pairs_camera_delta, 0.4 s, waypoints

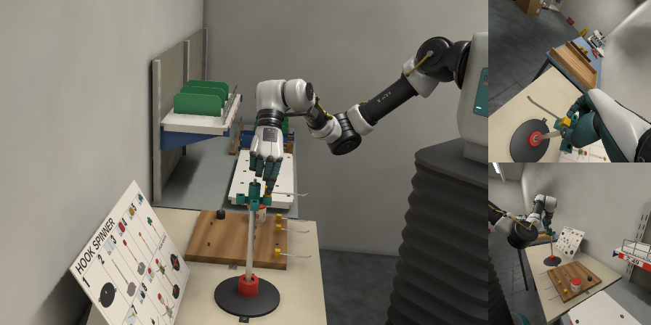R 59 55 1198, -12 94 32, -1 32 -95, 11, tips 15 29 124, 15 66 125, 7 44 64, -10 42 57, -22 41 51. Base. Camera 764, 6 -93 -35

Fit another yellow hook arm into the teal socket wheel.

position x=+28 y=-25 z=+35 rotation rx=+1.1 ry=-2.7 rz=-2.3 grip=+4 thumb thumb_x=+0 thumb_y=-3 thumb_z=+0 index index_x=+0 index_y=+2 index_z=+0 middle middle_x=+0 middle_y=-1 middle_z=+8 ring ring_x=+0 ring_y=-1 ring_z=+8 little little_x=+0 little_y=-1 little_z=+5 | base forward=+0 left=+0 turn_left=+0.0
